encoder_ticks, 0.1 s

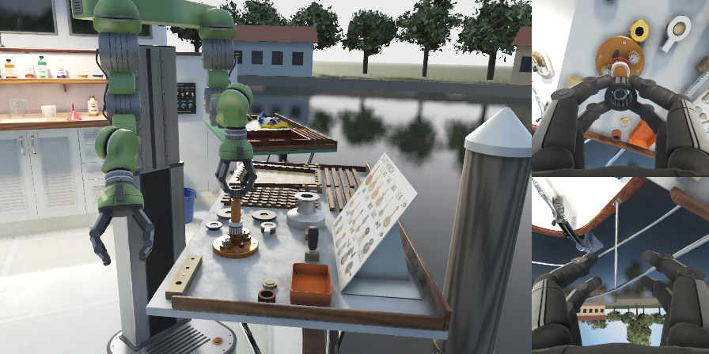R joints 33 -6 39 79 156 88 61, 554 -494 151, 54 -31 -79, 50 87 0, 54, tips 18 -35 146, 18 35 147, -18 35 147, -18 -35 147. L joints -37 6 64 40 124 142 42, 474 -95 182, 0 0 -100, 49 87 0, 18, tips 19 17 145, 18 -16 145, -18 -17 145, -18 18 145. Torso joints 847. Base. Camera 1275 -889 549, -63 73 -28, 75 66 2
2423,1981,2495,2949,3824,3055,2742,54,18,-35,146,18,35,147,-18,35,147,-18,-35,147,1631,2121,2776,2498,3463,3663,2525,18,19,17,145,18,-16,145,-18,-17,145,-18,18,145,847,0,0,2048

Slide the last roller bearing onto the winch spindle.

2423,1981,2495,2949,3824,3054,2741,54,18,-35,146,18,35,147,-18,35,147,-18,-35,147,1630,2121,2749,2515,3481,3640,2543,3,18,4,140,20,2,138,-16,1,138,-16,-2,137,847,0,0,2048
